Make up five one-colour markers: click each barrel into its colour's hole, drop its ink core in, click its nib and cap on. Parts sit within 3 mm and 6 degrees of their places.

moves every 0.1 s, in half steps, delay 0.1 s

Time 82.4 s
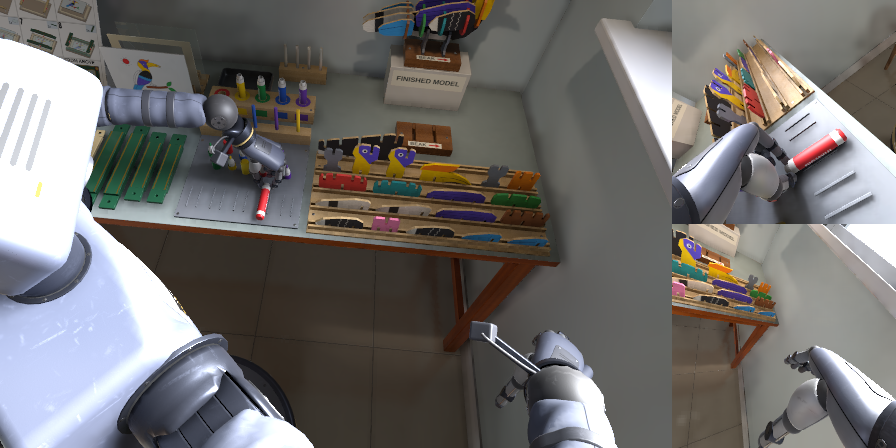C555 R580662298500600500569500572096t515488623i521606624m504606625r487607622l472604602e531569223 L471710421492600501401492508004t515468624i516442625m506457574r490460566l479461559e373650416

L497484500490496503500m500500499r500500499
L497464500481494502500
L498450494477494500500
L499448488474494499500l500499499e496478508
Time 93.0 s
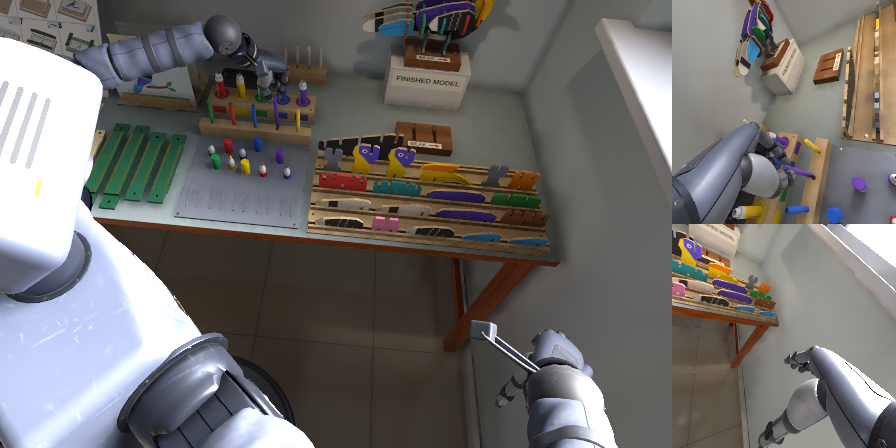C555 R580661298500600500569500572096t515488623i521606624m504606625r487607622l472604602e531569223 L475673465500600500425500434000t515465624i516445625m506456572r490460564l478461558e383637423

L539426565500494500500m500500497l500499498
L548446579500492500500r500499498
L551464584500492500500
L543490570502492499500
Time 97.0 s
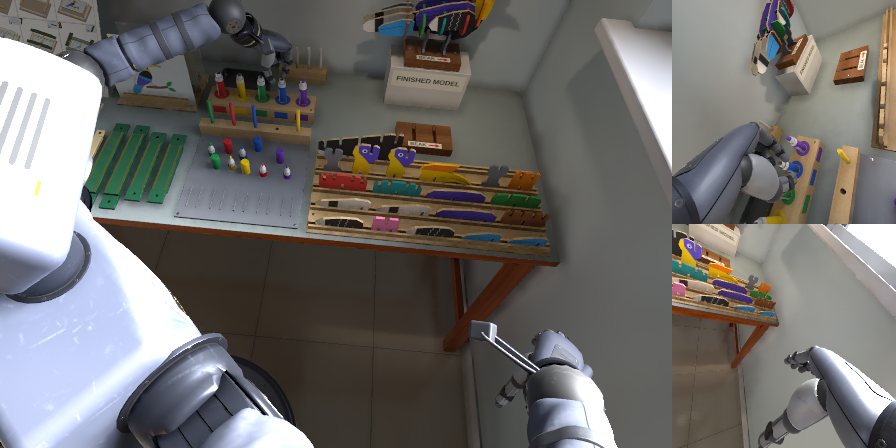C555 R580661298500600500569500572096t515488623i521606624m504606625r487607622l472604602e531569223 L473675476501600502427502431008t515470624i515437626m506456574r490460566l479461560e387639424

L439534446498506501500
L454528459
L472516476496502501500
L487508490
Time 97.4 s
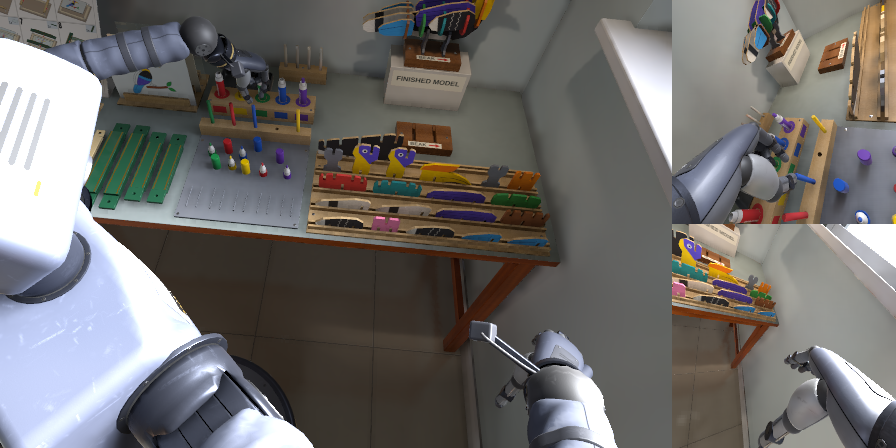C555 R580661298500600500569500572096t515488623i521606624m504606625r487607622l472604602e531569223 L461681465500600501425501434008t515470624i515437626m506456574r490460566l479461560e368637419

L498504497
L499502498500502500500
hold
hold
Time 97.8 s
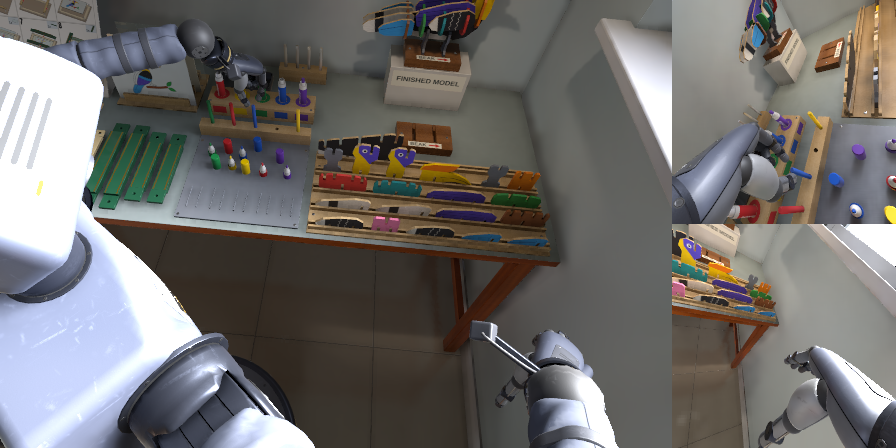C555 R580662298500600500569500572096t515488623i521606624m504606625r487607622l472604602e531569223 L460682465500600500424500435008t515470624i515437626m506456574r490460566l479461560e367636418

hold
hold
L500524500
L500542500t500496500i500506500
L498536501t500495500
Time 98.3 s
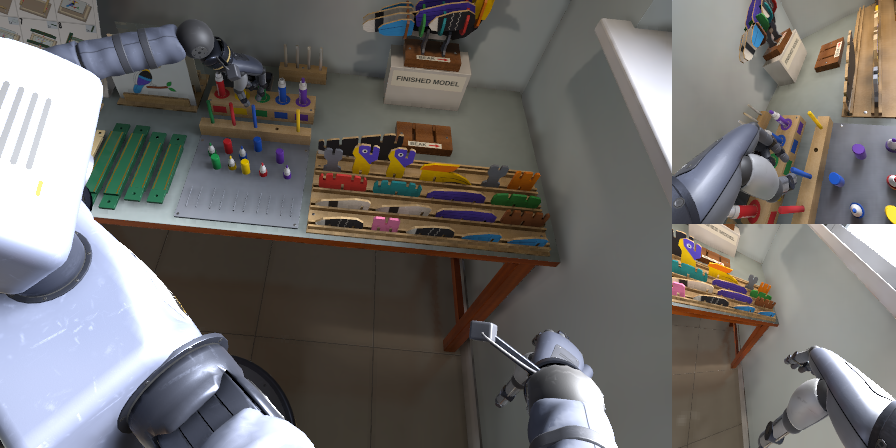C555 R580662298500600500569500572096t515488623i521606624m504606625r487607622l472604602e531569223 L460685465500600500424500435008t515470624i515437626m506456574r490460566l479461560e367638418

L498514501t500495500i501507500
Lt500496500i501507500
Lt500496500i501507499
L500500500t500499500i501504499
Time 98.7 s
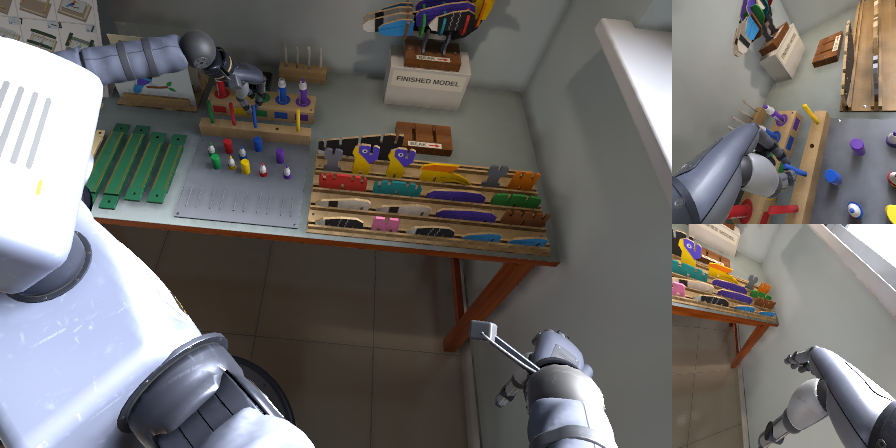C555 R580662298500600500569500572096t515488623i521606624m504606625r487607622l472604602e531569223 L460688465500600500424500435000t515465625i516443626m506456574r490460566l479461560e367638418

L500496500t501495498i501505498m500500498r500500498l500500498
L500466500m500500497r500500497
L501432502t501492498i501506498m500500497l501500497
L507408512500498500500t500494499m500500497r500499498
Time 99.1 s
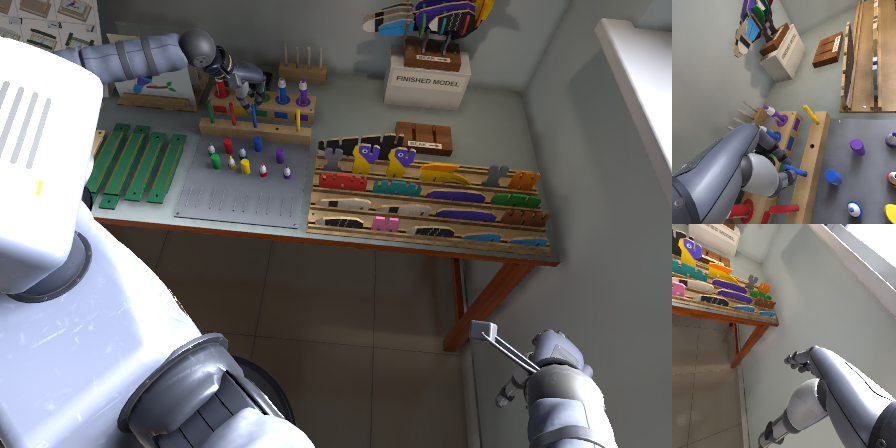C555 R580662298500600500569500572096t515488623i521606624m504606625r487607622l472604602e531569223 L460685465500600500424500435000t515465624i516445626m506456573r490460564l478461558e367638418

L515400526
L528410547500496500500m500500497r500499498l500499498
L539426565500494500500
L549446581500492500500
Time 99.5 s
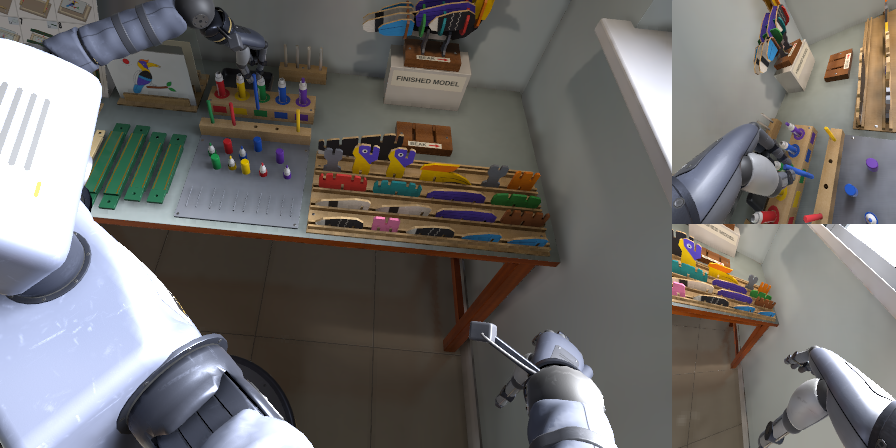C555 R580661298500600500569500572096t515488623i521606624m504606625r487607622l472604602e531569223 L464664472501600500426501433000t515465625i517445626m506456569r491459561l479460556e378634423

L551462584502492499500
L543488570502492499500e578486514
L530510553e556490508
L517516532503496500500
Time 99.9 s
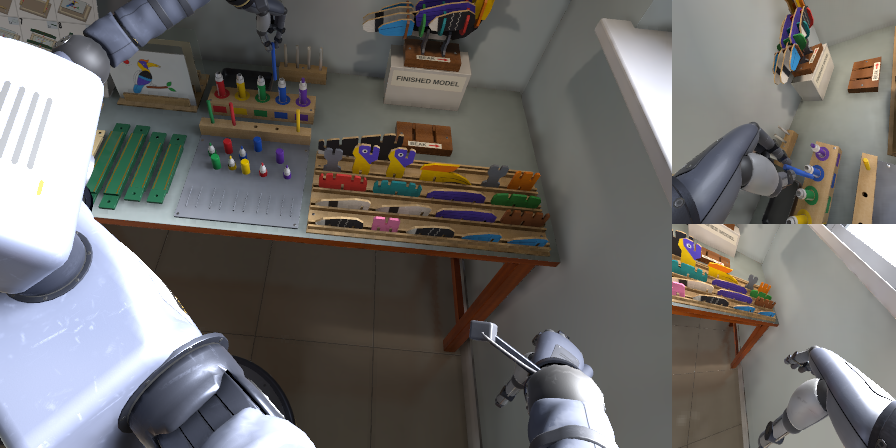C555 R581662298500600500569500572096t515488623i521606624m504606625r487607622l472604602e531568223 L474658488501600500430500429000t515465625i517445626m506456568r491459561l479460555e395631426

L508510517
hold
Lt502494498
hold
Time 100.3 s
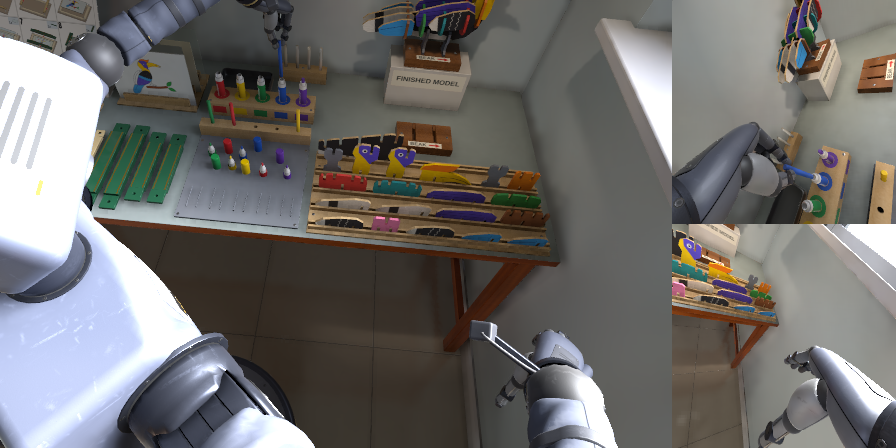C555 R580662298500600500569500572096t515488623i521606624m504606625r487607622l472604602e531569223 L476660492501600501430501428000t515465625i517445626m506456568r491459561l479460555e397631426

hold
hold
L501508504499500498500
L500516507
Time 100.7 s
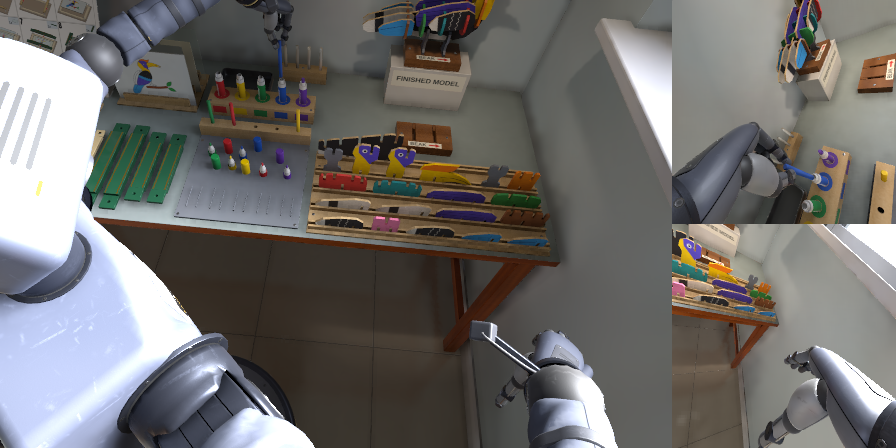C555 R580662298500600500569500572096t515488623i521606624m504606625r487607622l472604602e531569223 L476660491501600501430501428000t516465624i517445626m506456568r491459561l479460555e397631426

L501522504
L501528502
L500552500
L500576500
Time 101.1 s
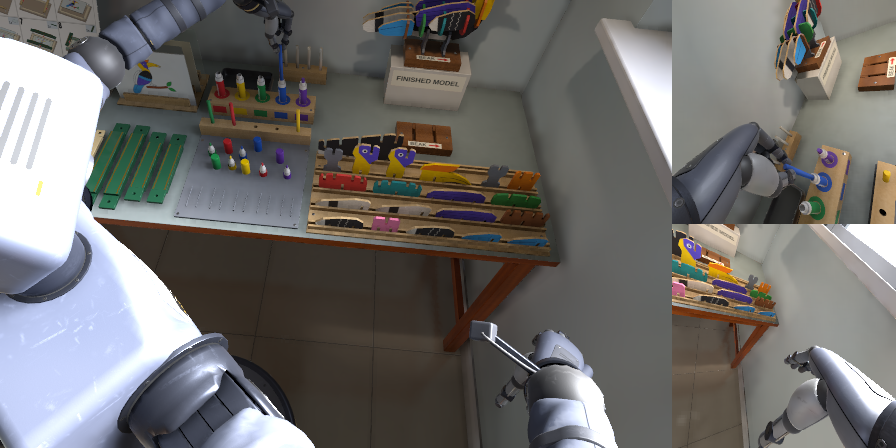C555 R580662298500600500569500572096t515488623i521606624m504606625r487607622l472604602e531569223 L476664492501600500430501428000t516465624i517445626m506456568r491459561l479460555e397633426

L500590500498500501500
L502584499t500496499i500505499
L502556499t500499500i500502500
L500524500t500501500i500499500
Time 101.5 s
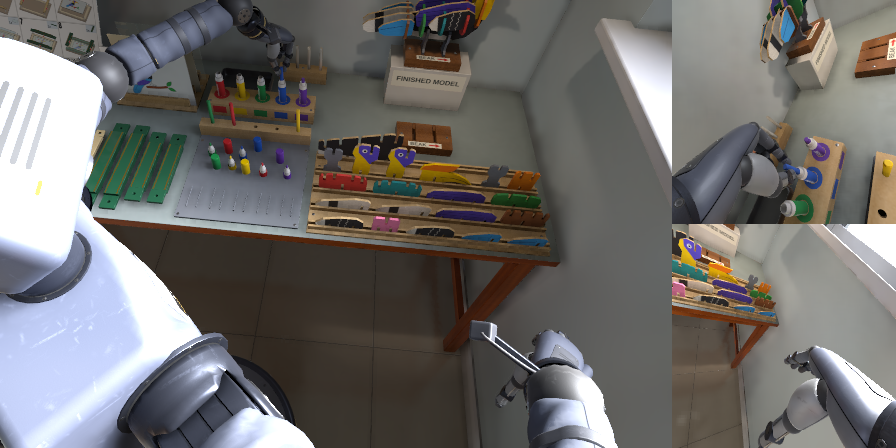C555 R580662298500600500569500572096t515488623i521606624m504606625r487607622l472604602e531569223 L476681492501600500430500428000t516465624i516445626m506456568r491459561l479460555e398640424

Lt500502500i500498500
Lt500503499i500496499
Lt500504500i500495500
Lt500504500i499493499m500500502r500500502l500500502
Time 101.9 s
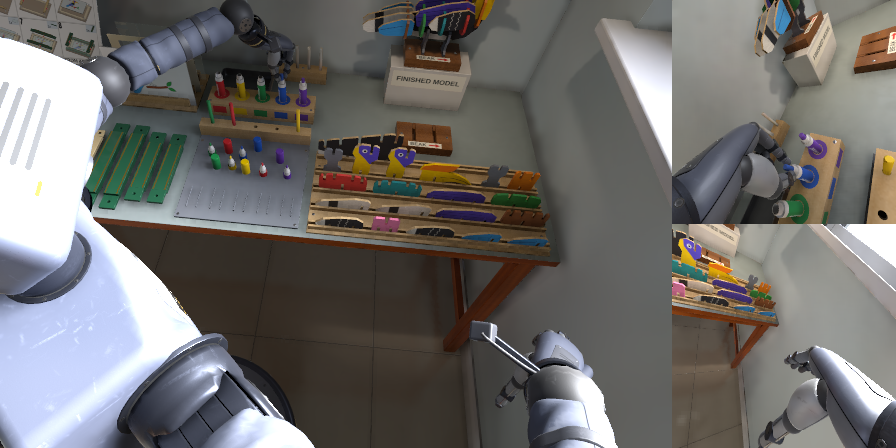C555 R580662298500600500569500572096t515488623i521606624m504606625r487607622l472604602e531569223 L476684492501600500430501428002t515467624i516443626m506456568r491459561l479460555e398641424

Lt500502500r500501503
Lm500500502r500501504
L499494498m500500502l500500502
L495470496m500500502
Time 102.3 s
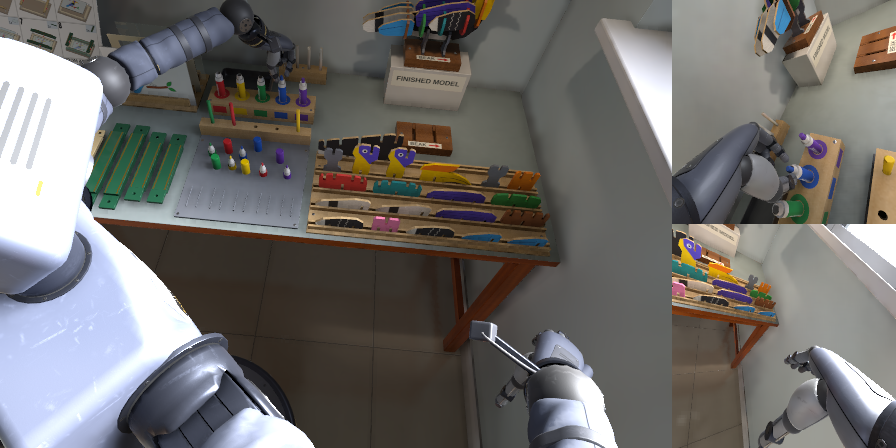C555 R580662298500600500569500572096t515488623i521606624m504606625r487607622l472604602e531569223 L476684492501600500430500428009t515470624i516437625m506456570r491460564l479460557e398641424

L484446492500502500500m500500502r499500501
L458444477500504500500i500501500m500500502l500501501
L433458461500504500500i500501500m500500502e411480495
L415482451500504500500
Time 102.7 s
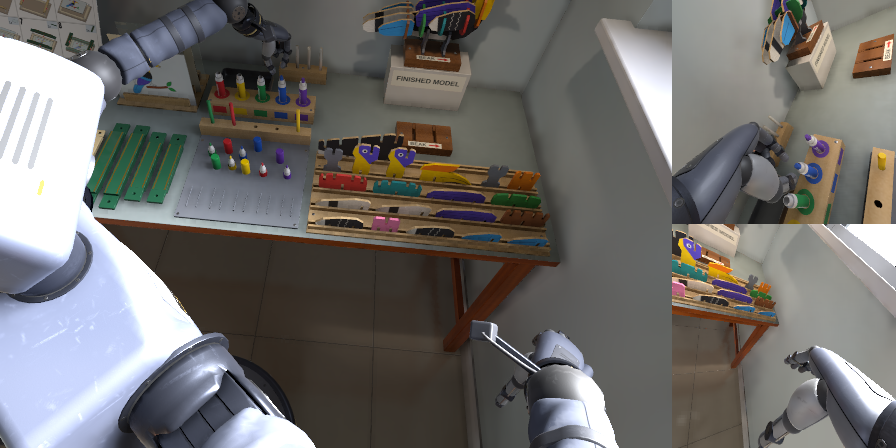C555 R581662298500600500569500572096t515488623i521606624m504606625r487607622l472604602e531569223 L470675489501600500429501429009t515470624i516436625m507456573r490460566l478460559e386638424

L410502450500504500500l501500501
L411514449497506500500
L413520448497506500500
L414524450498506501500
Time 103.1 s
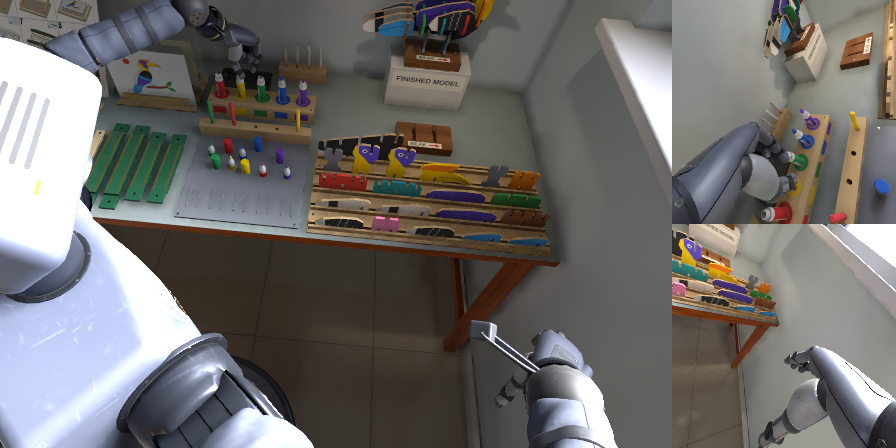C555 R580661298500600500569500572096t515488623i521606624m504606625r487607622l472604602e531568223 L454675480501600500427501431008t515470624i516437625m507456574r490460566l479461559e369635420

L415528451
L429526459498504501500
L447520470
L470512483
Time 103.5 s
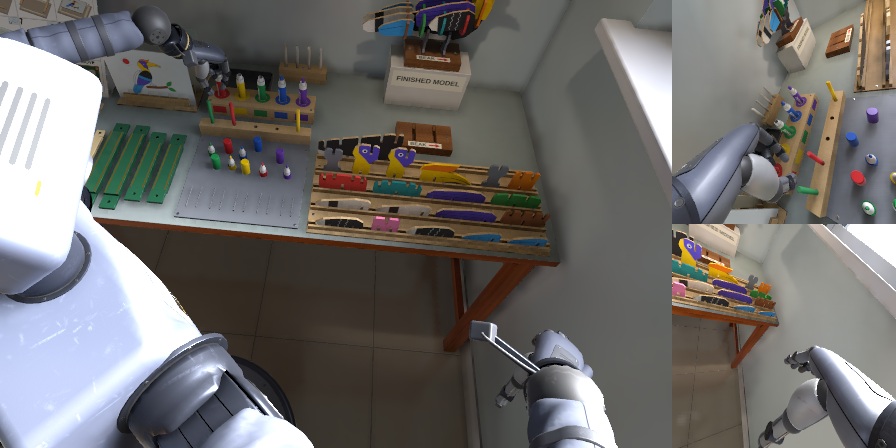C555 R580661298500600500569500572096t515488623i521606624m504606625r487607622l472604602e531568223 L435680469500600500425500434008t515470624i516437625m507456574r490460566l479461560e348624410

L487506492500502500500
L496504498
L499502498
hold
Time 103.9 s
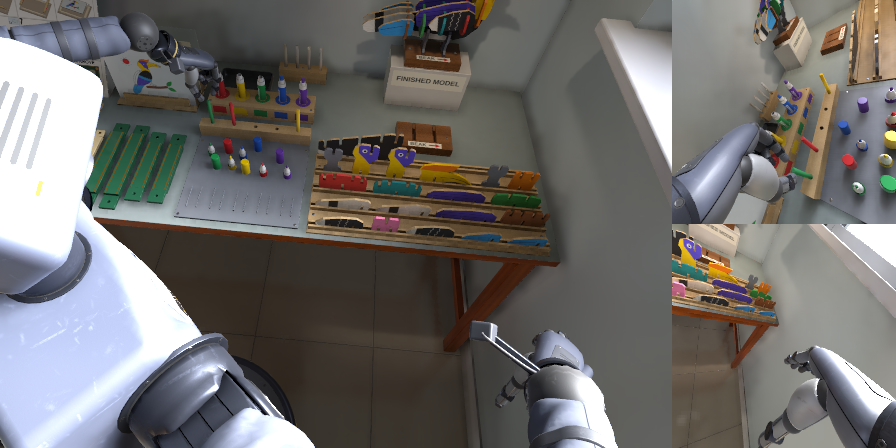C555 R580662298500600500569500572096t515488623i521606624m504606625r487607622l472604602e531568223 L432682467500600500424500435008t515470624i516437625m507456574r490460566l479461560e347623409

hold
hold
L500522500
L499542498t500496500i500504500
L499536498
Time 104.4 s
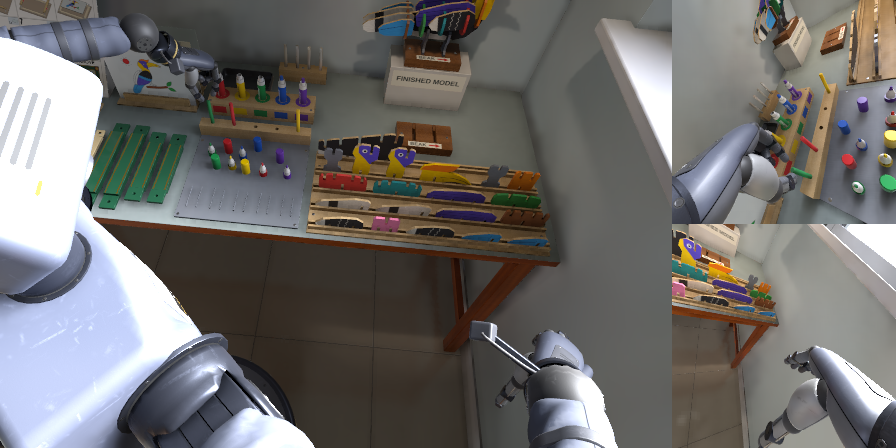C555 R580662298500600500569500572096t515488623i521606624m504606625r487607622l472604602e531568223 L432683467500600500424500435008t515470624i516437625m507456574r490460566l479461560e347623409

L498516501t499496500i500505500
Lt499496500i500505500
Lt500496500i501505500
Lt500496500i501505500
